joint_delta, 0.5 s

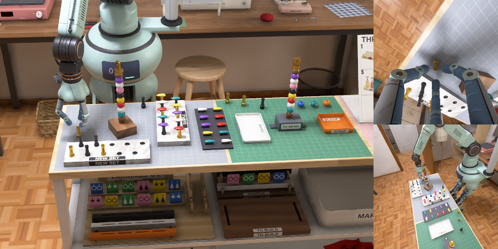R joints 14 38 99 3 37 -116, 486 -129 68, -1 0 -100, -18 98 0, 32, tips 0 -24 146, 21 12 147, -20 12 146. Torso joints 287. Base. Camera 1926 93 965, -84 8 -54, 8 100 1

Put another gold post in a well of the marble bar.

R500531498500472500501t500499500i500500500m500500500 B500500500
